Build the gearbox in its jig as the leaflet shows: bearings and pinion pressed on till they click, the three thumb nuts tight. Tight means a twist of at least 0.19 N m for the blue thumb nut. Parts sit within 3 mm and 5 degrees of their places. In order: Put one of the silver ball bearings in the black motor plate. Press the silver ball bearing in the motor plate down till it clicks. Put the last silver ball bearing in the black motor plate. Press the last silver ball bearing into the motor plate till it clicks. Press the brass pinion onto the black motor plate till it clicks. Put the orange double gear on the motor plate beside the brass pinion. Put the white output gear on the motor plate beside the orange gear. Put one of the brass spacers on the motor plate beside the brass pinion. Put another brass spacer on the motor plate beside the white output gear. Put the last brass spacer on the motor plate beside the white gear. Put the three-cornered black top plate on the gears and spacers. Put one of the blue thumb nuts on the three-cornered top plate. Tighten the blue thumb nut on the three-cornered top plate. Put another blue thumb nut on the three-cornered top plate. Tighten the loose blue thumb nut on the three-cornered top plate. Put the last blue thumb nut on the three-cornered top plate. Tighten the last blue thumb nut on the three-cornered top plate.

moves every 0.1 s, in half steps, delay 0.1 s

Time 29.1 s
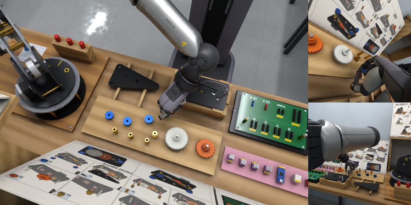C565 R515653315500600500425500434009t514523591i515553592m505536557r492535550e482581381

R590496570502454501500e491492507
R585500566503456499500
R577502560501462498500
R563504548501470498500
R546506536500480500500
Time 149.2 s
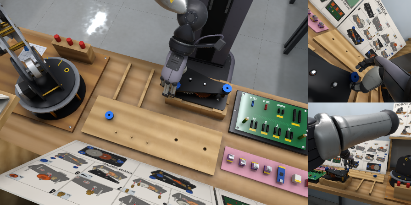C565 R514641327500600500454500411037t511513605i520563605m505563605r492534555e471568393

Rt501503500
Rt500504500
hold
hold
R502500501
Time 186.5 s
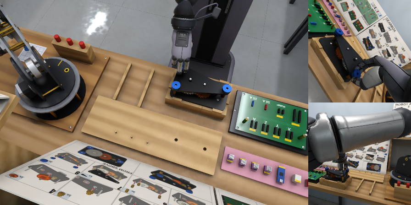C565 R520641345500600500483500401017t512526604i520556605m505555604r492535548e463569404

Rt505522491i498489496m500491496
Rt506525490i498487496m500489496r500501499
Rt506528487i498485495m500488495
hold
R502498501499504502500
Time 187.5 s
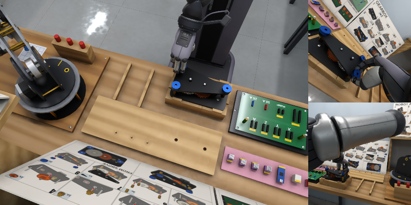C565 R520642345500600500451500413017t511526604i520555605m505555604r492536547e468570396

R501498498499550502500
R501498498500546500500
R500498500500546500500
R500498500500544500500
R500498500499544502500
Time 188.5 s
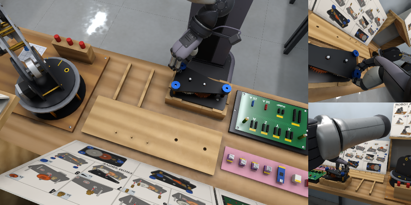C565 R520641345500600500417500444017t509526603i520555605m506556604r492536547e475572388

hold
R500498500500514500500
R499498502500528500500
R502498501500540500500
R501498503500544500500
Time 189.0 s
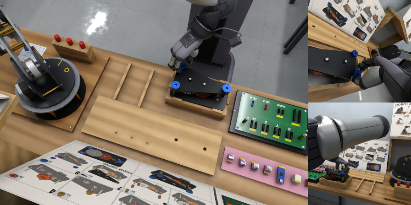C565 R520642345500600500412500453016t516526604i520554604m505556604r492536547e477572386

R501498503500546500500e529490477
R499498502500546500500t504527487e531480478
R499498502500546500500e534468480
R498498504500544500500
R498498504500534500500e525480487
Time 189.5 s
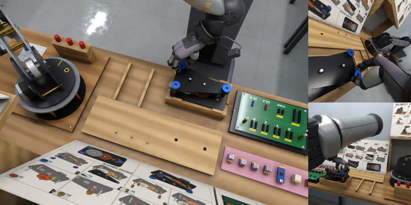C565 R520642344500600500402500481016t513527603i520553604m506557604r492536547e482569382

hold
hold
Ri498490496m499485494
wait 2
R501498503500500500500
hold
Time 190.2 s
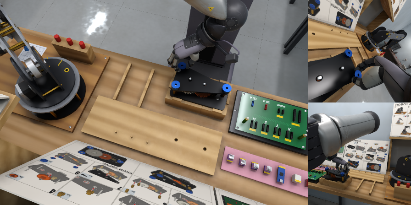C565 R520642344500600499401500489016t512527603i520553604m506557605r492536547e484567381

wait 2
R501498503500500500500
hold
Rt509527487m498484493
hold
Rt507520493i499493498m499489496
R501498503t502506498i500498499m501497499
Rt499499500i500501500m501501500
Rt500498500i500502500m501502500
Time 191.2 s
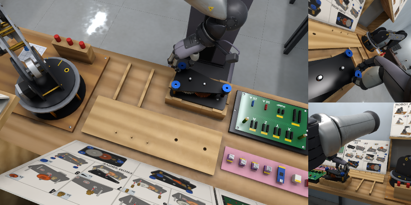C565 R520641344500600499401500489017t512526604i520553604m505558605r492536547e484567381

Rt500497500i500503500m500503500
Rt500495500i500504500m500504500
Rt501492500i500508500m500505500r500499504
Rt501494501i500506501m500502501r500497505
Rr500498506
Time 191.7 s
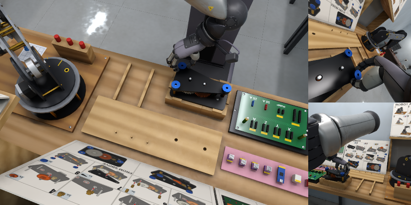C565 R520641345500600499401500489031t512518604i520560604m506563605r492535549e484567381

Rm500499500r500499505
hold
Rr500500502
hold
Rr500500501
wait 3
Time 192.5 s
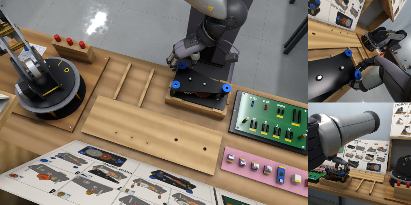C565 R520641344500600499401500489034t512516605i520563605m506563605r492534555e484567381

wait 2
R501498503502470501500
R498498504501436503500
R498498506499408502500e461480538
R500498504500394500500t500503500i500497500m499497500
R500498504500390500500t501508499i500496500r500500499
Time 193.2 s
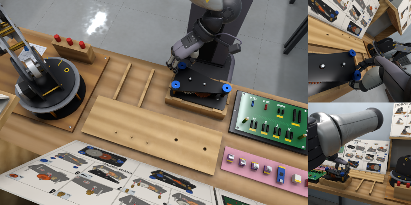C565 R520641345500600500413500451033t512517605i520562605m506562605r492534555e479564385

R503498503500394500500t500502500i500498500r500501500
R503498503500422500500t501508498i499496499m500496499r500500499
Rt500498500i499500500m501500500r500500501
R504498502i500501500m500501500
Ri501497501m500497501
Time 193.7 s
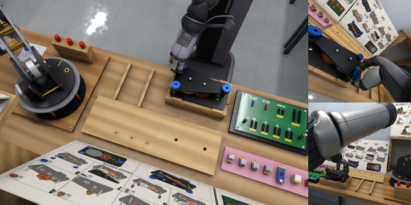C565 R520641345500600500446500416026t513521604i519559605m505559605r492534556e472562394

Rt500499500i501494500m500495500
Rt500509499i500496499m500496499r500500499
Rt502521494i499492497m500492496r500500497
Rt503530489i498488495m499488494
Rt502524491i498490496m499489495
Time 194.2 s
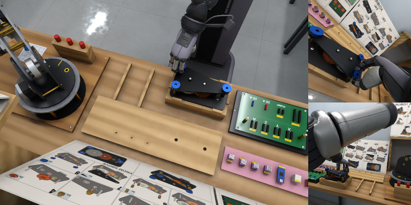C565 R520642345500600500446500416017t513525603i520554604m505556604r492534553e472562394

Rt502524491i498489497m499487495r500500498
Rt503525489i498488496m500486494r500500498
Rt503528488i498487496m500485494r500500498
Rr500500498
Rr500500498
Rr500500498
R500498500499502502500
R500498500499516502500r500501498e504508491
R500498500500530500500
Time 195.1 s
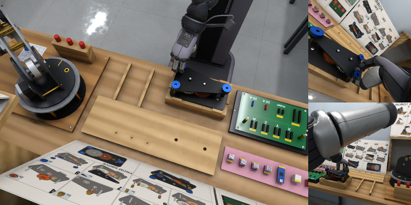C565 R520641345500600500446500416017t513525604i519554605m505555605r492534549e473562393

R500498500500544500500
R500498500500550500500
R499498502500552500500t505528487r500501499
R499498502500554500500
R499498502500554500500
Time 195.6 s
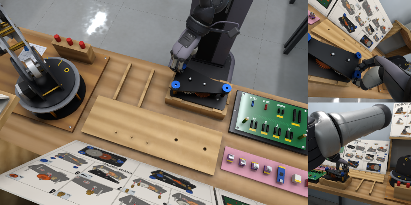C565 R520641345500600500424500435016t508525604i520553605m505556605r492535547e477563388

R499498502499554502500t510528488m500484493
R498498504499554502500e523516475
R498498504500552500500t513528488i498490496
R498498504500538500500
R498498504500524500500t515528487m498483492
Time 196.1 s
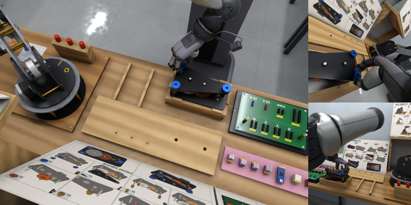C565 R520641344500600500407500464015t505526603i521551604m506556605r492536547e482566383

hold
Rt516529487
hold
Rt517529486i497490496
R501498503500500500500
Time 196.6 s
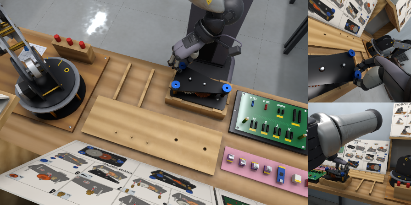C565 R520641345500600499405500470015t506526603i521551604m505556605r492536547e482566383

hold
Rt517529486
hold
R502498501500500500500
hold
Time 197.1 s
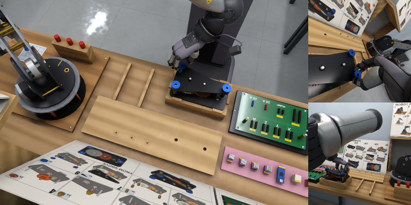C565 R521641345500600499405500469015t508526603i521552604m504556605r492536547e482566383

Rt517529485i496488495
hold
Rt514528487m500485493
Rt507514495i499494498m500492497
Rt492497501i501501500m501500500
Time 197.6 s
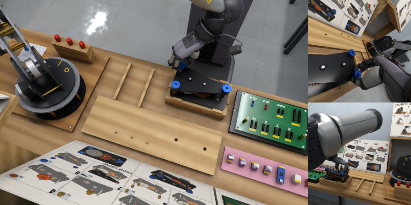C565 R520641344500600499405500469008t522532602i519551604m504555605r492536547e482566383

Rt488486504i502505501m500504501
Rt488485504i501506501m500505501
Rt491485503i501506501m500505501
Rt489480503i500508501m500507500r500499502
Rt488477503m501504500r500498505
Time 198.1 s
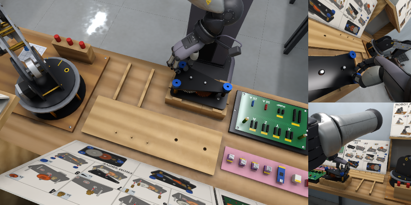C565 R520641344500600499405499470013t520533601i521556605m504560606r492536547e482566383

Rt487475502r500498505
Rt493487500i499502500r500499505
Rt501500500r500500504
R500490500500498500500t504506500r500500503
R499476502500494500500r500500502
